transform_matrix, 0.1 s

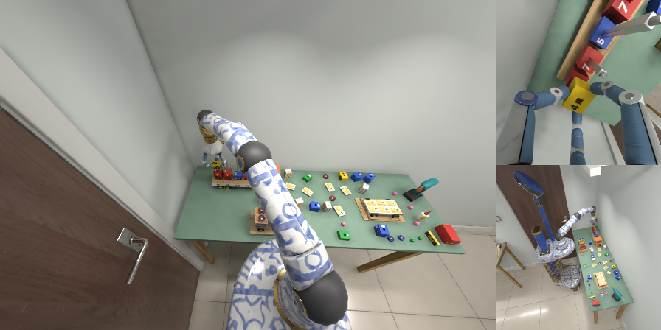R 569 350 170, -5 -2 -100, -100 -1 5, 40, tips 0 -24 144, 27 13 146, -27 13 146. Base. Camera 18 156 799, 66 4 -75, 6 -100 0
matrix: 0.010 -0.999 -0.050 0.569 -1.000 -0.009 -0.021 0.350 0.021 0.050 -0.999 0.170; gripper: 0.040; thumb: 0.000 -0.024 0.144; index: 0.027 0.013 0.146; middle: -0.027 0.013 0.146
base: 0.000 0.000 0.000

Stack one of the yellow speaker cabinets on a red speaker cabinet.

matrix: 0.010 -0.999 -0.049 0.569 -1.000 -0.009 -0.022 0.350 0.022 0.050 -0.999 0.167; gripper: 0.025; thumb: 0.000 -0.020 0.142; index: 0.009 0.011 0.140; middle: -0.009 0.009 0.140
